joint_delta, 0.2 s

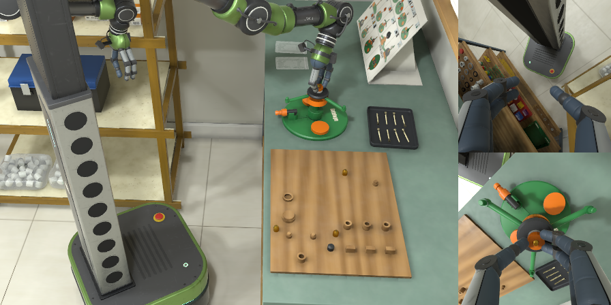R joints -6 44 33 -16 -115 -24, 632 -197 991, 0 -1 -100, 88 47 -1, 17, tips 0 -18 145, 12 17 146, -12 17 146. L joints -6 -49 128 -15 -95 -73, 117 189 961, -9 -39 -92, -24 90 -36, 49, tips 0 34 146, 12 -32 146, -12 -33 147. Torso joints 825. Base. Camera -292 -1390 2118, 33 64 -69, 89 -46 -1

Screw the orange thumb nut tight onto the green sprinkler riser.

R503504493513496515485t500510496i500493498m500493497 L500499500500501501501t500500500i500500500m500499500 B500500500
